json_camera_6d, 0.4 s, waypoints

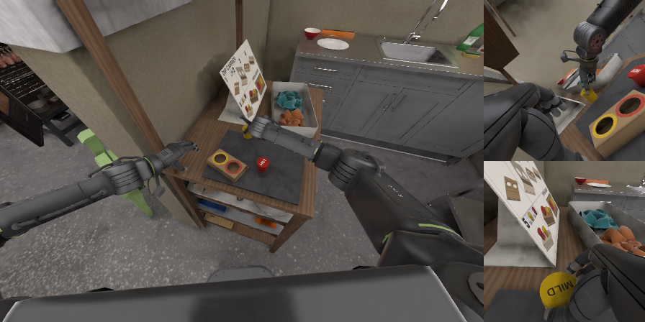R 28 -145 746, -48 21 85, 59 -64 49, 28, tips 12 12 104, 13 69 105, 5 37 55, -8 33 50, -18 33 45. L -176 -7 564, 31 17 93, -51 86 1, 63, tips 12 -2 105, 18 -78 105, 4 -78 106, -11 -78 102, -23 -79 90. Base. Head -4 53. Camera 594, 0 -60 -80
{"right": {"position": [0.028, -0.145, 0.746], "rotation": [-0.648, -0.739, -0.185, 0.592, -0.642, 0.487], "gripper": 0.028, "thumb": [0.012, 0.012, 0.104], "index": [0.013, 0.069, 0.105], "middle": [0.005, 0.037, 0.055], "ring": [-0.008, 0.033, 0.050], "little": [-0.018, 0.033, 0.045]}, "left": {"position": [-0.176, -0.007, 0.564], "rotation": [0.800, 0.482, -0.359, -0.512, 0.859, 0.013], "gripper": 0.063, "thumb": [0.012, -0.002, 0.105], "index": [0.018, -0.078, 0.105], "middle": [0.004, -0.078, 0.106], "ring": [-0.011, -0.078, 0.102], "little": [-0.023, -0.079, 0.090]}, "base": [0.000, 0.000, 0.000], "head": [-0.070, 0.922]}

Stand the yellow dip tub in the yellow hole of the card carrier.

{"right": {"position": [-0.027, -0.107, 0.685], "rotation": [-0.740, -0.611, -0.281, 0.394, -0.733, 0.555], "gripper": 0.014, "thumb": [0.014, 0.025, 0.103], "index": [0.014, 0.057, 0.104], "middle": [0.005, 0.038, 0.053], "ring": [-0.008, 0.034, 0.049], "little": [-0.018, 0.034, 0.043]}, "left": {"position": [-0.176, -0.007, 0.564], "rotation": [0.800, 0.482, -0.358, -0.512, 0.859, 0.013], "gripper": 0.063, "thumb": [0.012, -0.002, 0.105], "index": [0.018, -0.078, 0.105], "middle": [0.004, -0.078, 0.106], "ring": [-0.011, -0.078, 0.102], "little": [-0.023, -0.079, 0.090]}, "base": [0.000, 0.000, 0.000], "head": [-0.068, 0.922]}
